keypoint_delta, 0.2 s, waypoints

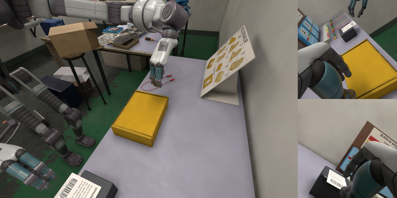R -317 416 119, 61 75 -26, 69 -66 -28, 24, tips 21 36 153, 30 80 155, 5 80 154. L 26 358 491, -1 100 -2, 36 2 93, 32, tips 21 -32 153, 30 -84 155, 6 -84 155. Base. Camera 533, -4 70 72, 100 5 0

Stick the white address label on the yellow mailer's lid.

R491533506529478488524461490t500500500i500500500m500500500 L499500500499499496502499505t500500500i500500500m500501500 B500500500
